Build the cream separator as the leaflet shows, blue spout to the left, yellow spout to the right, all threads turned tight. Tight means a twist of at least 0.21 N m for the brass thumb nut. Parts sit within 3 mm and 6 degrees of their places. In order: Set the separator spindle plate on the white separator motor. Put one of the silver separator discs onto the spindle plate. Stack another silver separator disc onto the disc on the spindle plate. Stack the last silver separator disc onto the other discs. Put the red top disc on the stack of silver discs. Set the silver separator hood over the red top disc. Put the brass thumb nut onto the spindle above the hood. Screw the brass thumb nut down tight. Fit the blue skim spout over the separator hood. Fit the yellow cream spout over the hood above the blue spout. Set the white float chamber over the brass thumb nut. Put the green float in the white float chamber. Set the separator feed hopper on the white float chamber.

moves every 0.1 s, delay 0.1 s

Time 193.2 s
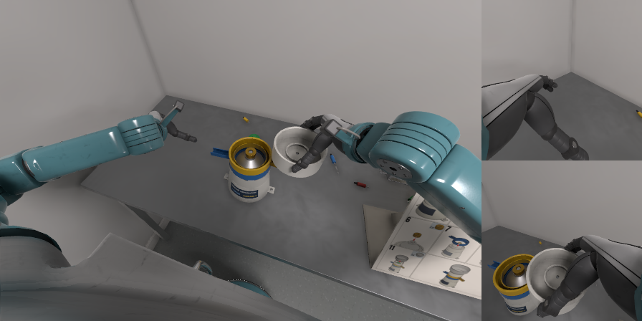C553 R531587328449585516530500596096t515481619i521612620m504612623e605576260 L451606361538579549579500438096t515528613i521379614m504378615e387573290 E520553

R455501519501483501500
R460503520501485501500
R470506517500488500500
R481509512500492500500
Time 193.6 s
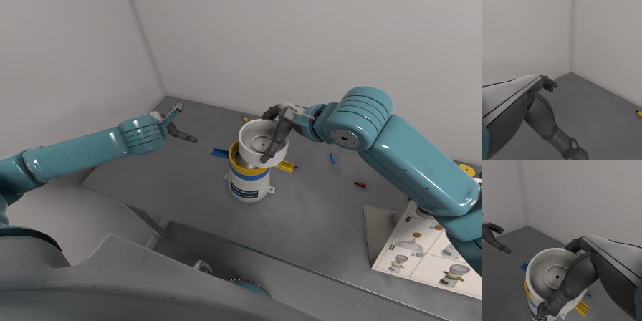C553 R511587335446584502505500600096t515481619i521612620m504612623e593575271 L451607361538579549579500438096t515528613i521379614m504378615e387573289 E520553

R492507507
R498503502
hold
hold
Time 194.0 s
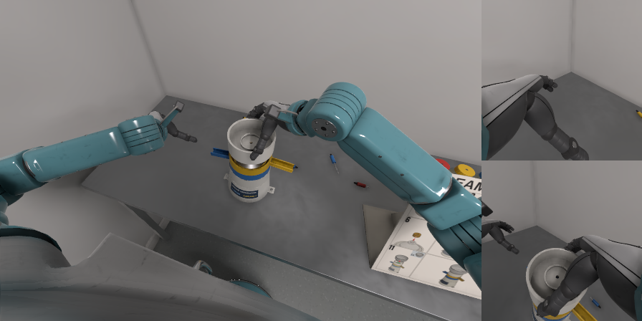C553 R506589338447585498497500600096t515481619i521612620m504611623e589575274 L451606361538579549579500438096t515528613i521379614m504378615e387573290 E520553

R500508500501500500500
R501515501
R501516501t500513503m501489502
R501513500500500501500
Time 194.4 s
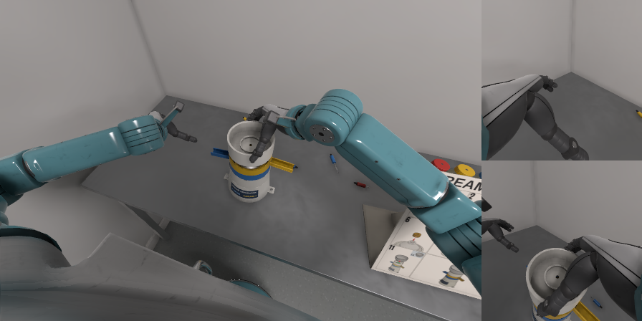C553 R506593338447585499497499600096t515481619i521612620m504611623e589576272 L451607361538579549579500438096t515528613i521379614m504378615e387573290 E520553

R500509500
R500506500
hold
hold
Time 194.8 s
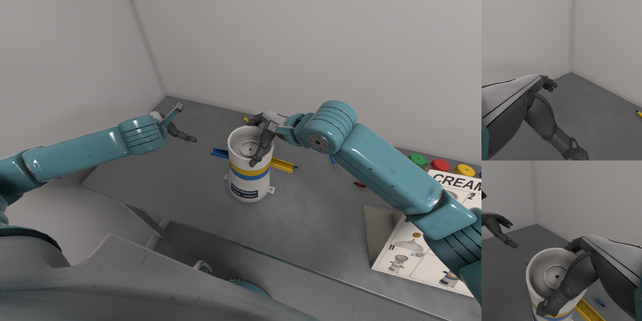C553 R506597338446584499497499600096t516482619i521612620m504612623e589579271 L451606361538579549579500438096t515528614i521379614m504378615e387573290 E520553

Rt498512503i498486504m502489502
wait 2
R501500500
hold
R501500500
Rt498508502i499489503m501491502
Rt499503501i500497501m500497501
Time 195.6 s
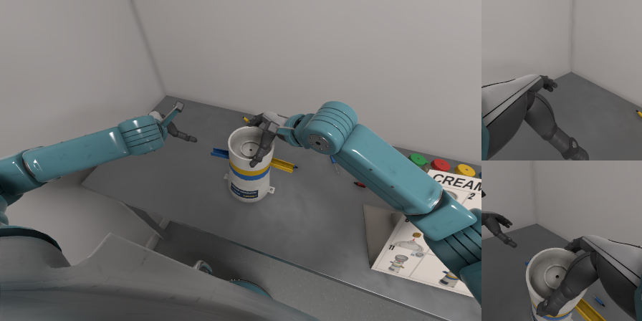C553 R506597338446584499497499600096t516481619i521612620m504612623e589579271 L451606361538579549579500438096t515528613i521379614m504378615e387573290 E520553

R500499500t500499500i500501500m500501500
Rt500498499i500501499m500501499
Rt500498498i500501499m500501498
Rt499498498i500502498m500502498
Rt501495496i500506496m500507495
Rt498493496i500507495m500509494
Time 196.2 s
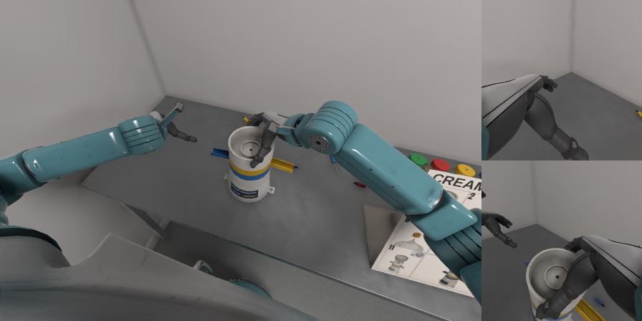C553 R506597338446584499497499600096t515478617i521615618m504615620e589579271 L451606361538579549579500438096t515528613i521379614m504378615e387573290 E520553

Rt499495497i500505497m500506495
Rt500497498
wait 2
Li500500501m500501501
Lt500497503i498504504m500515503
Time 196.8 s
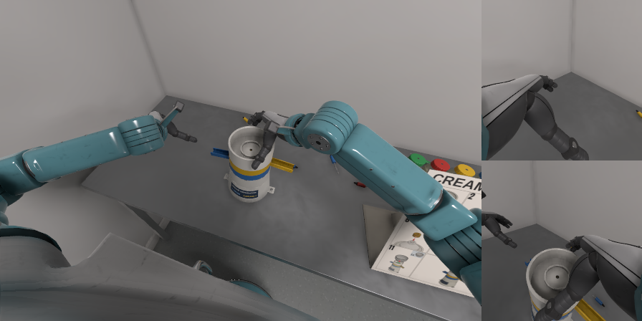C553 R506597338446584499497499600096t515472613i522621614m504622615e589579271 L451606361538579549579500438096t515528614i521379614m504378615e387573290 E520553

Lt502492506i496510507m500555495
Lt500487508i495514508m501570474
Lt501487506i496512506m502556461
Lt501491504
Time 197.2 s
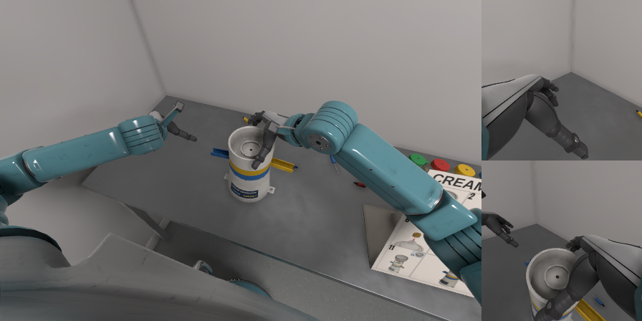C553 R506597338446584499497499600096t515472613i522621614m504622615e589579271 L451606361538579549579500438088t516519620i517389621m505442601e387573290 E520553

Lt499496502m501507485
Lm501502493
Lm501501495
Lm500501496
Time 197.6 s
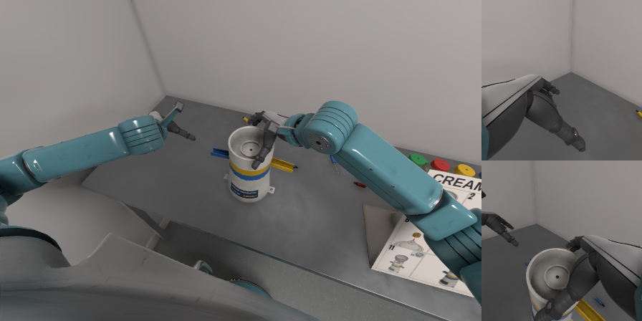C553 R506597338446584499497499600096t515472613i522621614m504622615e589579271 L451606361538579549579500438073t515513623i515394623m506456577e387573290 E520553

hold
hold
Re498504499
Re489515496
Re481523492
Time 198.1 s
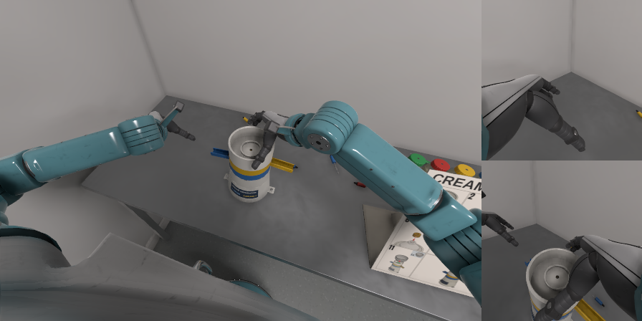C553 R506597338446584499497499600096t515472613i522621614m504622615e588579271 L451606361538579549579500438072t515513623i515394623m506457574e387573290 E520553

Re476525491
Re474523490
Re478518492
hold
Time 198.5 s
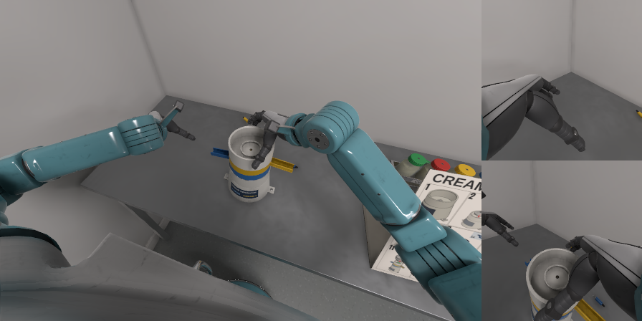C553 R506597338446584499497499600096t515472613i521621614m504622615e579589267 L451606361538579549579500438072t515513623i515394623m506457574e387573290 E520553

hold
hold
R500500500
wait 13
R505488500e510489506 L509502506500505500500t500496501i500506502
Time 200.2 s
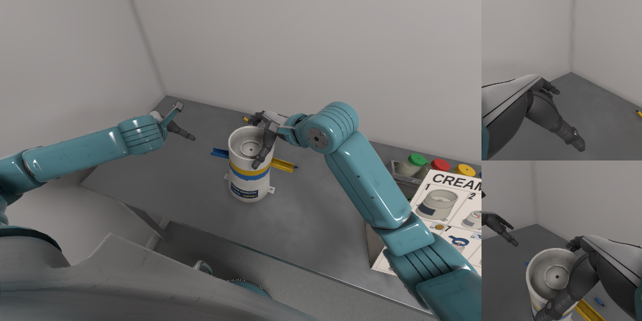C553 R506597338446584499497499600096t515472613i521621614m504622615e577591266 L451606361538579549579500438072t515513623i515394623m506457574e387573290 E520553

R511476499e519481510 L519504513500511500500t500491502i500513502
R522469494501501499500e526480506 L527506517500515500500t500486501i500517501
R533468489503503498500e529486498 L530508519500516500500t500488501
R541472484504505498500e531492489 L530509520500517500500i500510500
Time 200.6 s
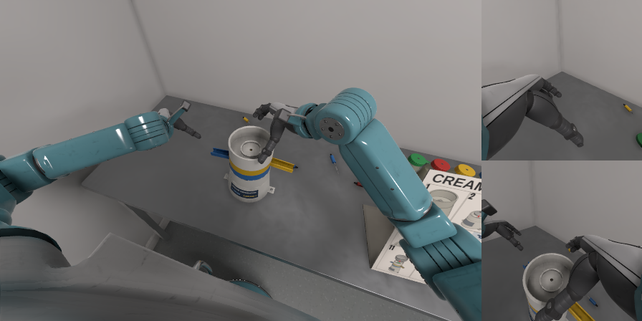C553 R511588337446584500498499600096t515472613i521621614m504622615e584585268 L458608365544579543570500428057t515504625i515407626m506457574e390575292 E520553

R545479481504507498500 L530510520500517500500t500494499i500512500
R546483480505507497500 L530511519500517500500t500491499i500513500
R547486479505507497500 L530512519500518500500t500490500i500512500
R548487478505507497500 L529513520501518499500t500489500i500507500
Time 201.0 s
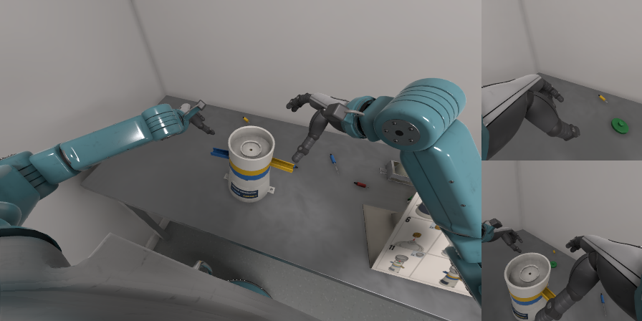C553 R530578330450586511507491599096t515472613i521621614m504622615e597583261 L471613374553579530549499413038t515493625i515422625m506457574e397579297 E520553

R548488479505507497500 L529514520501517499500t500489500i500505500
R547489479505507496500 L529515519500517500500t500490500i500504500
R548490479504507496500 L529516519500517500500t500501500i500502500
R548491479504507496500 L529517519500517500500t500496499i500508499m500500499
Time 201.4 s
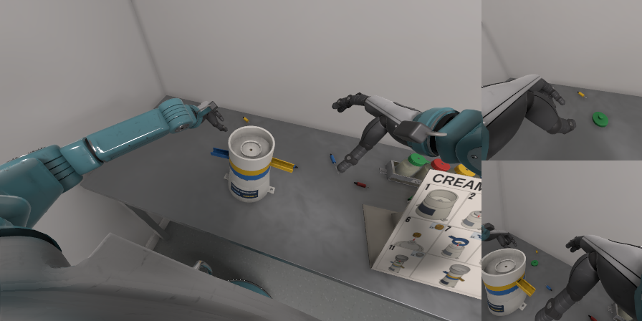C553 R551573322456586524517482597096t515472613i521621614m504622615e611581247 L484619382560579515525500403021t515480625i515430625m506457574e405580303 E520553

R548492479505508496500 L529518517500517500500t500498500i500501500m500499500
R548493479505508496500 L529519515500517500500t500495500m500500501
R548494478504507496500 L527520514500516500500t500498500i500501500m500500501
R549495478504507496500 L522519510501512500500t501492498i501509498m500500498e529494514
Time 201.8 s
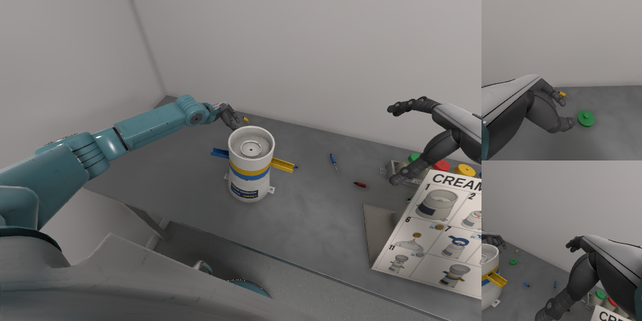C553 R573569313464587535527474593096t515472613i522621614m504622615e622577228 L497627389561579499499499400018t515477624i515433625m506456574e418579312 E520553

R548496479504507496500 L516516505501508500500t500498500i500501500m500499500
R547497479504507496500 L508509502i499496500m500500501
R547497480504507495500 Li499494501
R546498480504507495500
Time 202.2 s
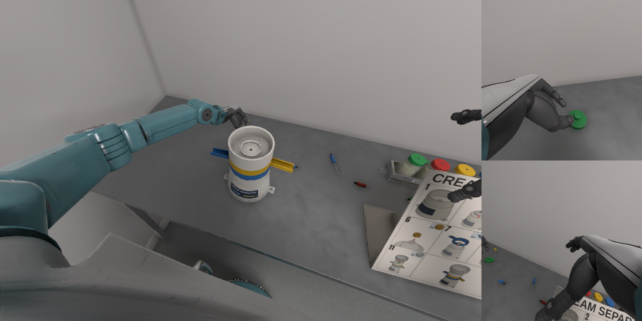C553 R594567305473586544535467588096t515472613i521621614m504622615e627568203 L504633391561579491486500401013t516474624i516435625m506456574e428578316 E520553

R544499481503507496500
R536500484502506497500
R526501489502505497500
R514501494
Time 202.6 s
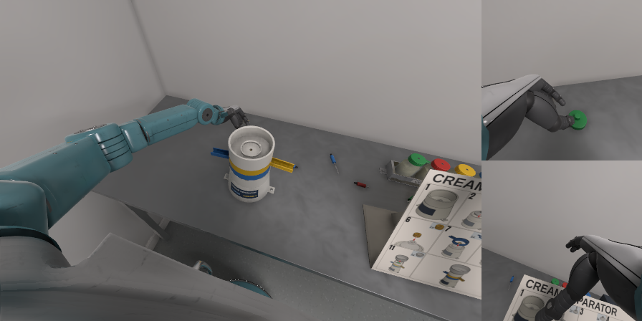C553 R613566297482585550541460582096t515472613i521621614m504622615e621574192 L504633392561579492486500401015t515475624i515432625m506457575e428578316 E520553

hold
hold
hold
hold
L507510498500501500500
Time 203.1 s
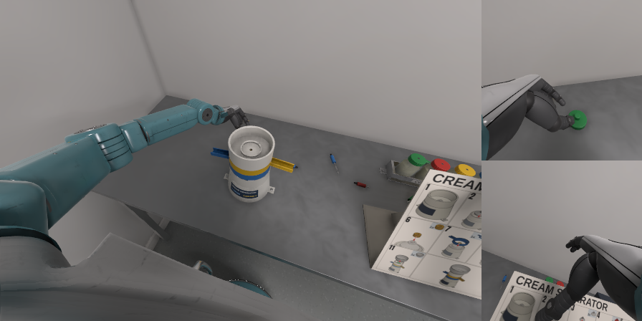C553 R616566296485584551542458581096t515472613i521621614m504622615e619576190 L504633391561579492487500401015t515475624i515432625m506457575e428578316 E520553

L514519497
L516521497500501500500
L514517498
L509513499
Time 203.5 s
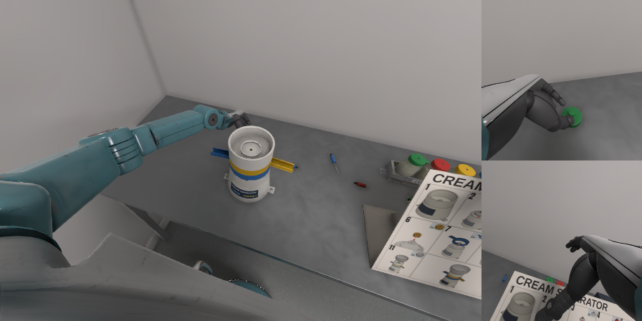C553 R616567296485584551542458581096t515472613i521621614m504622615e619576190 L508639391561579491485500401015t515475624i515432625m506457575e434580316 E520553

L506508499
L503504499
L501502500
hold
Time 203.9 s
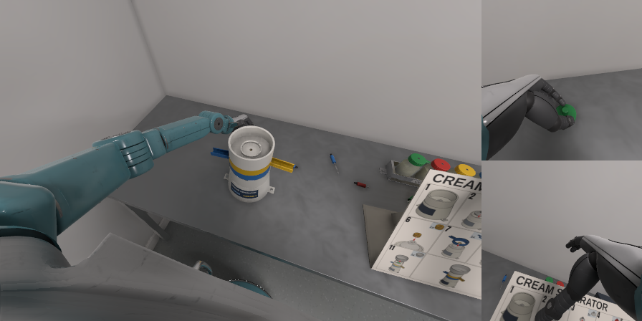C553 R616566296485584551542458581096t515472613i521621614m504622615e619576191 L511643390561579491485500401015t515475624i515432625m506457575e438582315 E520553

Lt500496500i500502500
Lt500494500i500504500
Li500504500
Lt500499500i500505500
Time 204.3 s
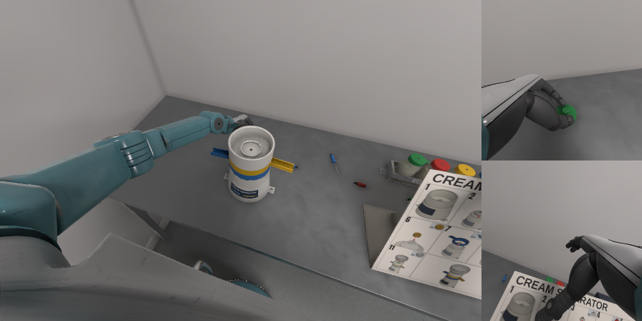C553 R616566296485584551542458581096t515472613i521621614m504622615e619576191 L512643390561579491485500401013t515473625i516433625m506457575e439582315 E520553

Li500505500
Li500505500
Li500506500
Li500506500
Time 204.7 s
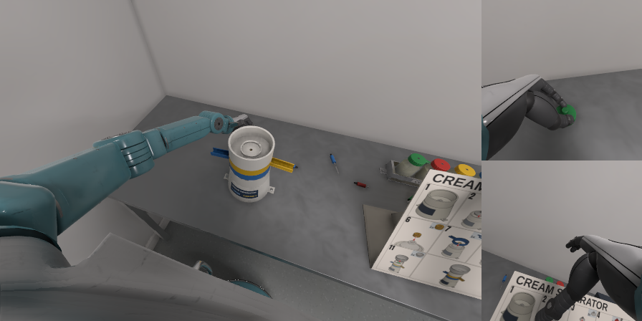C553 R616566296485584551542458581096t515472613i521621614m504622615e619576191 L512643390561579491485500401010t515473625i516438626m506457575e439582315 E520553

Lt500495499i500504499m500500499
Lt500490498i501506497m500500497
Lt500490497i501505497
Lt499490497i501508497m500500497
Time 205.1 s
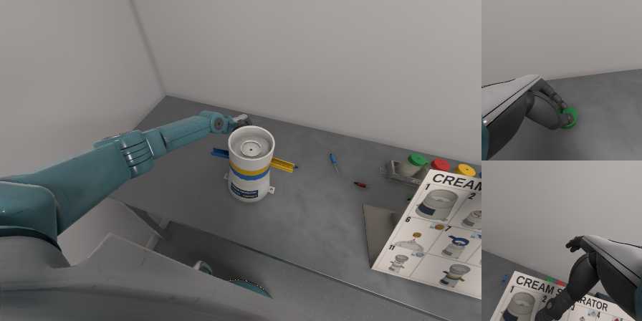C553 R616566296485584551542458581096t515472613i521621614m504622615e619576191 L511643390561579491485500401004t517469624i516444625m506457574e439582315 E520553

Lm500500497
Lt499491498i501510497m500500497
Li502510497m500500497
L500499500t500490498m500500497
L500488499
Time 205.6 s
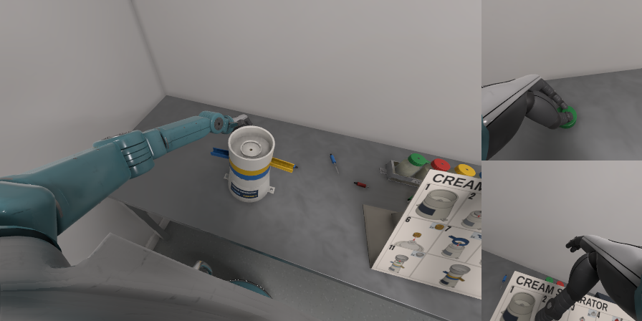C553 R616566296485584551542458581096t515472613i521621614m504622615e619576191 L511643390561579491485500401002t517467624i516444625m506456568e439582315 E520553

L500474497t499492498i501508497m500500497
L501460492t499496498i500505498m500500497
L503452485t500497499i500503499m500499498
L504448481t501496499i501504499
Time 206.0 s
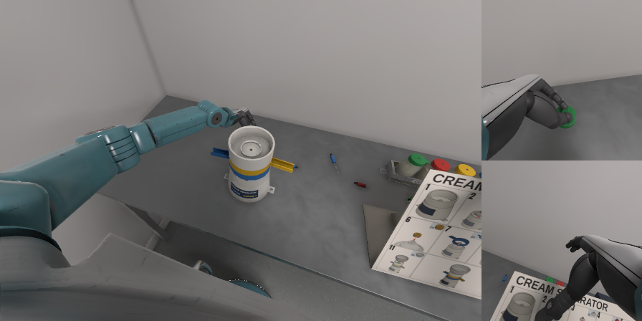C553 R616566296485584551542458581096t515472613i521621614m504622615e619576191 L512630388561579491485500401002t515468624i516444625m506456565e431579316 E520553

L503449479t501494498i501505498e476485502
L502450477t501492498i501506498m500500499
L500452475t501492498i501508497
L498452473t501491498i501509497
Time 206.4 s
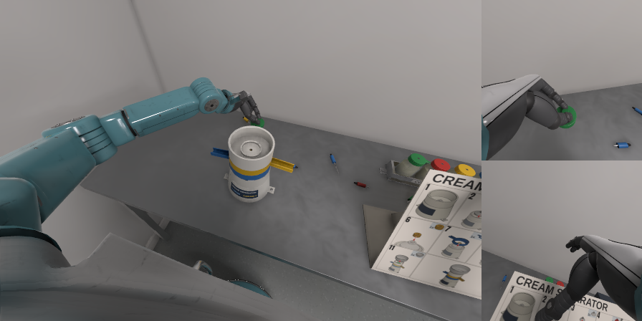C553 R616567296485584551542458581096t515472613i521621614m504622615e619576191 L513608378561579491486500401002t516467624i516444625m506455564e421573316 E520553

L497454470t501490497i501510496m500500499
L495457467
L493459464e482483499
L490465460t502489497
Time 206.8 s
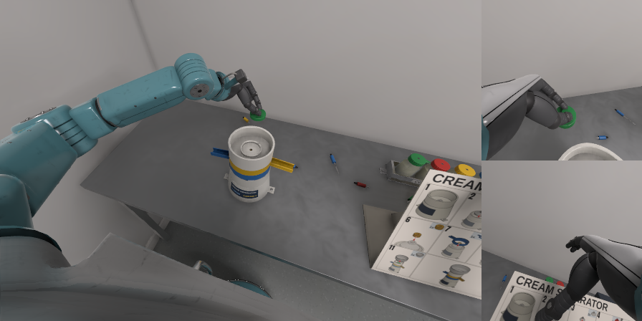C553 R616567296485584551542458581096t515472613i521621614m504622615e619576191 L511589365561579492486501401002t516467624i516444625m506455563e413568316 E520553

L489474456
L490489454
L491503455
L493513466
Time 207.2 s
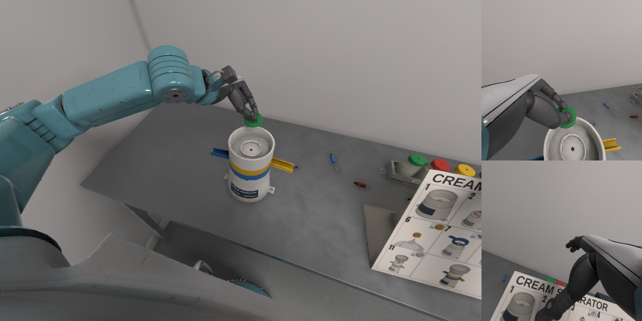C553 R616567296485584551542458581096t515472613i521621614m504622615e619576191 L507580346561579492486501401002t516467624i516444625m506455563e405563313 E520553

L496517479
L499512490t500492498i501508498
Lt501495499i501505499
Lt500497499i500504499m500500501
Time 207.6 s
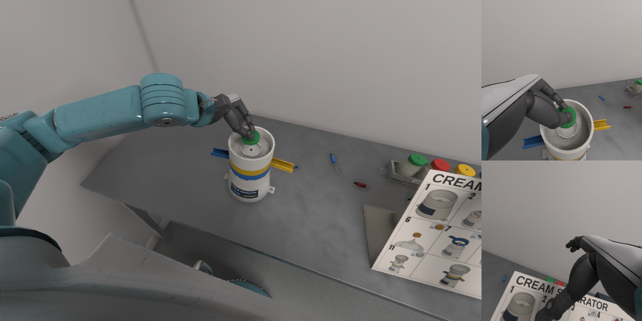C553 R616567296485584551542458581096t515472613i521621614m504622615e619576190 L505586338561579491485500401002t516467624i516444625m506455563e401566309 E520553

L500500500
L500501500m500500502
L501508501t501495499
L502516503
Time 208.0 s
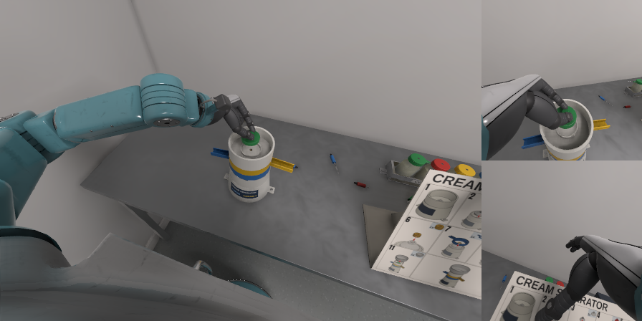C553 R616567296485584551542458581096t515472613i521621614m504622615e619576191 L505586338561579491485500401003t516468624i516444625m506455565e401566309 E520553

L502520502
L501519501e498505496
L500515500
L499511499
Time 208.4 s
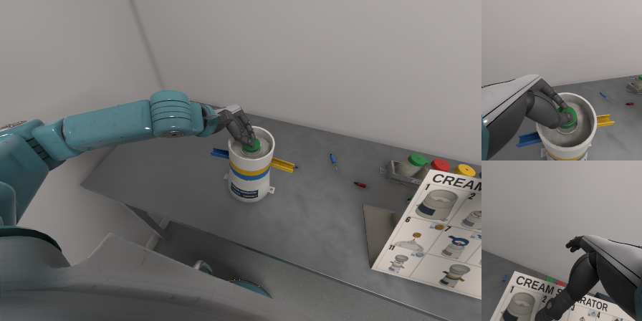C553 R616567296485584551542458581096t515472613i521621614m504622615e619576191 L506594339561579491485500401003t516467624i516444625m506455565e401569308 E520553

L500508500
L500505501
hold
hold
